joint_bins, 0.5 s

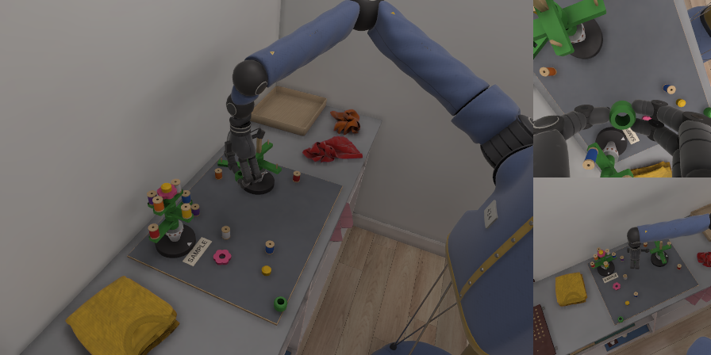R joints 119 35 -122 99 -72 21 17, 799 -240 203, -1 1 -100, -69 72 1, 28, tips 0 -27 158, 15 23 160, -15 23 160. Torso joints 623. Base. Camera 595 651 987, 10 -75 -65, -98 -17 4

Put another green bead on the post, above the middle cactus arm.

159 149 107 125 119 144 109 21 128 128 128 128 128 128 128 128 128 128 128 128 128
